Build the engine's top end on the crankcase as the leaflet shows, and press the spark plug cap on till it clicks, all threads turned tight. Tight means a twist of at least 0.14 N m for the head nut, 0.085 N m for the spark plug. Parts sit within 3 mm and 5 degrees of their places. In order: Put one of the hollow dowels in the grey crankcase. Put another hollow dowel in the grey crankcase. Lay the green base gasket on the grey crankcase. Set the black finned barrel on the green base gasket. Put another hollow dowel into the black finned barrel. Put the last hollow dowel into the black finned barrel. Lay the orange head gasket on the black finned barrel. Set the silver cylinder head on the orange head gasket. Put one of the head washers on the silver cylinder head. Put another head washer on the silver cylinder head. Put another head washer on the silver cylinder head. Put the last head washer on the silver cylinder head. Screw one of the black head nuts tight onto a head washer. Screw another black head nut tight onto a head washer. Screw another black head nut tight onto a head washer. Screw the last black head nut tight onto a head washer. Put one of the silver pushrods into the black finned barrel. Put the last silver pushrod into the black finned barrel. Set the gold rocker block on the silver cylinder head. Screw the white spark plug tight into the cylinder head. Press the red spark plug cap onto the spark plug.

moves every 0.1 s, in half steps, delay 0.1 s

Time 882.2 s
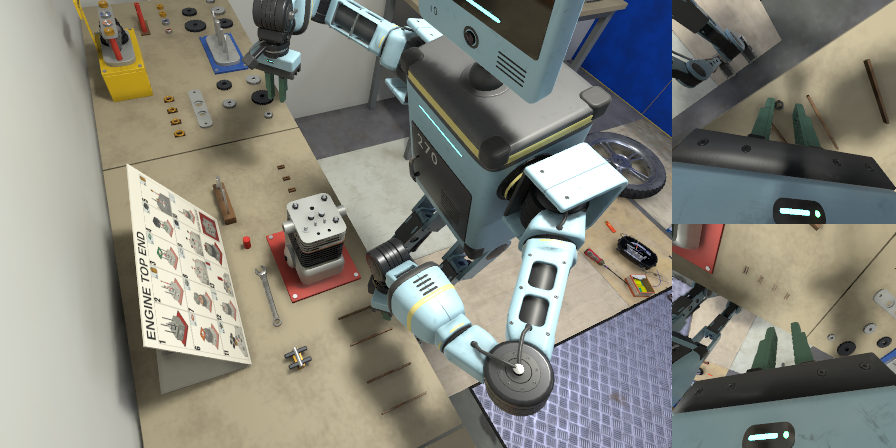C554 R471668466500600500407500537021e495636535 L548730350520598492464500407027e579659292

L502506507502466500500
L502508509501464502500
L501508506500472502500
L501510504
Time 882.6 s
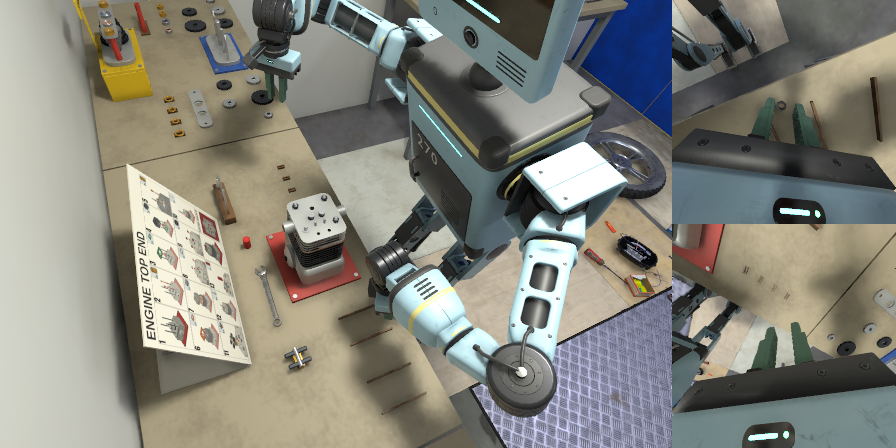C554 R471668466500600500407500537021e495636535 L548731351520598497484500401027e581661292

L500512500
L500512500
L500512500500500500500
L500512500
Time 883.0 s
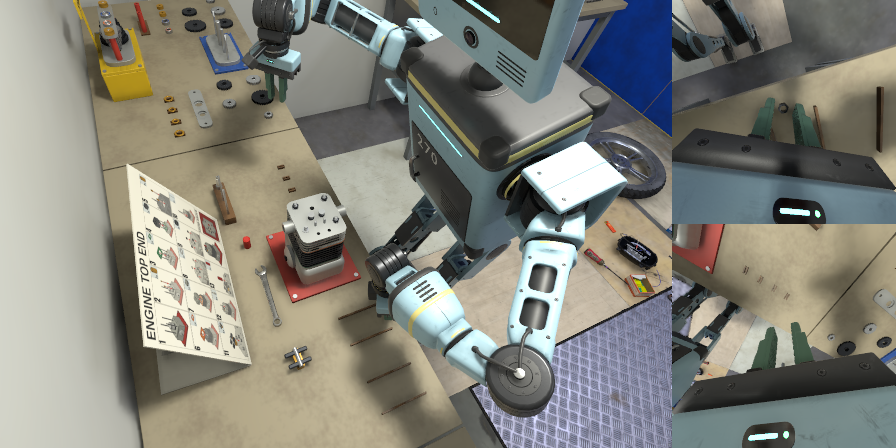C554 R471668466500600500407500537021e495636535 L548734352520598498489500401027e581662292

L500500500
hold
hold
hold
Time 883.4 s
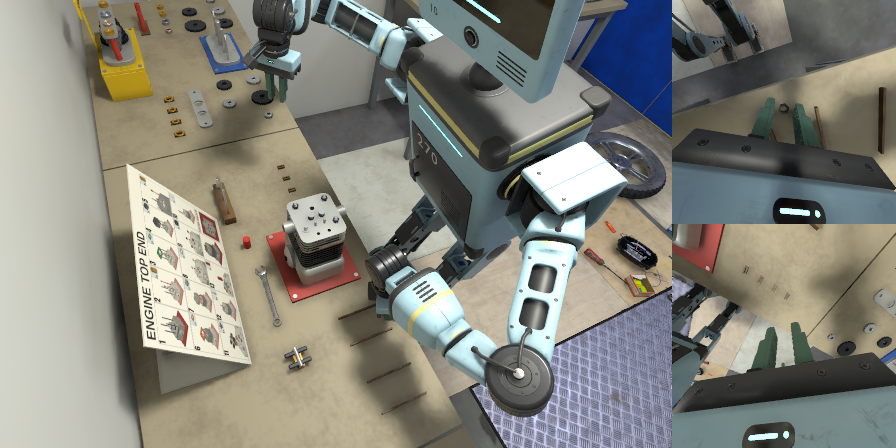C554 R471668466500600500407500537021e495636535 L548734352520598498490500401027e581662292

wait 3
L500498500
L500496500
L500496500
hold
